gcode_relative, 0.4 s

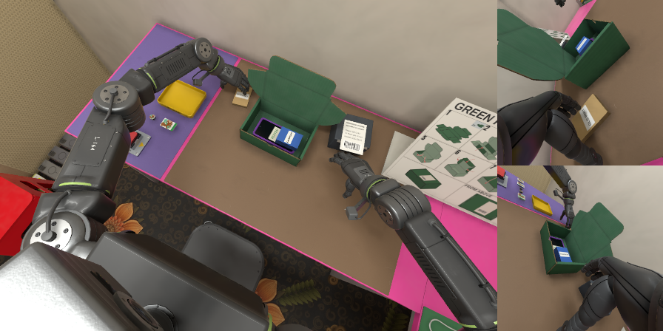R 473 -217 960, 7 6 -100, 76 64 9, 81, tips 12 -13 102, 18 91 102, 4 93 104, -11 92 101, -24 90 85. L 673 218 843, 20 4 -98, -19 98 0, 75, tips 13 5 104, 17 -84 105, 3 -83 106, -11 -84 102, -24 -84 88. Base. Camera 208 -53 1556, 29 12 -95, 44 -90 2

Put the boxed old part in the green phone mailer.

T1 G91 G1 X0.0 Y-0.3 Z-0.1 A0.0 B0.0 C0.0 S80.1
T2 G91 G1 X4.5 Y-24.0 Z-20.6 A0.0 B0.0 C0.0 S74.9
